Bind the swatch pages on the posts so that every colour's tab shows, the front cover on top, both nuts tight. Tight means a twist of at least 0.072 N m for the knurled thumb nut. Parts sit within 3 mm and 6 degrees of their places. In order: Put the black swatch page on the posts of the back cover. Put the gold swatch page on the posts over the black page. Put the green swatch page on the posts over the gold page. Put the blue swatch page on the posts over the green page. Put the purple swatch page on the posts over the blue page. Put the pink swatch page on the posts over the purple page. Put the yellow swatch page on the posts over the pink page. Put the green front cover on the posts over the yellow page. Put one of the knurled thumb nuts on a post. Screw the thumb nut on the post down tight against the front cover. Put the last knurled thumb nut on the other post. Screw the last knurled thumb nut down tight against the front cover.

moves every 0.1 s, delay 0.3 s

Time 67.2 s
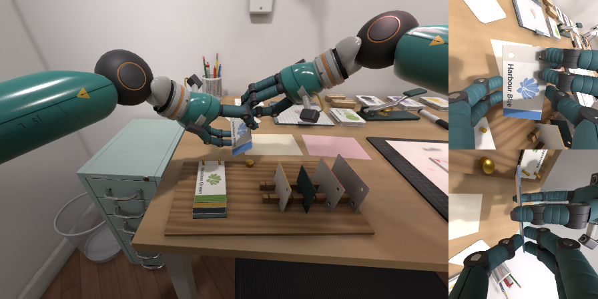C535 R513539345426559533433438459000t500492645i512508647m488508646e597513263 L507548340571558541570438466056t500537646i512465647m488464647e416522260 E499535

Rt500498500i500502500m500503500
Rt500496500i500504500m500504500
Rt500495500i500505500m500505500
hold
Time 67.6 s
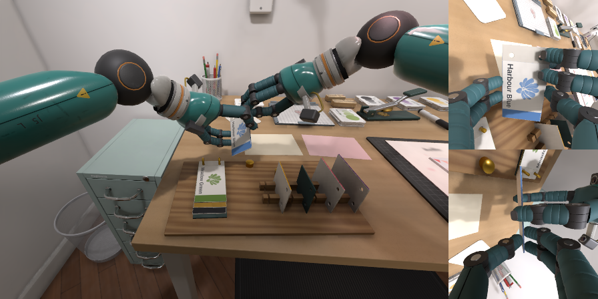C535 R513539345426559533433438459001t500491645i512509647m488508647e597513263 L507548340571558541570438466054t500536645i512465646m488464647e416522260 E499535

hold
R501499499
R509493496501498498500t500499500
R518487492504494495500t500499500i500501500m500501500 L500500499500499501500
R522486488511483487500 L498500493496498508500
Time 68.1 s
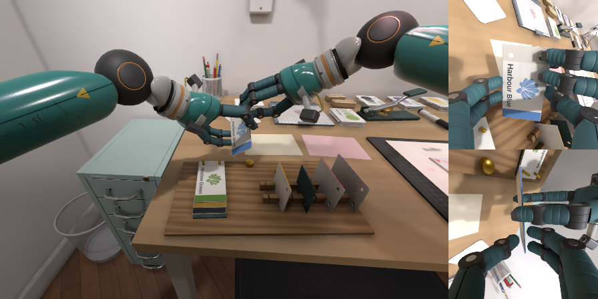C535 R513539345426559533433438459010t500486645i512513647m488513646e597514263 L507548340571558541570438466054t500536645i512465646m488464647e416522260 E499535

R522490485518473479500 L497501486490496515500
R521494482521468477500 L495499484487494519500
R521499478522466477500 L493500482486494520500
R522501476522465477500 L492500480485494521500
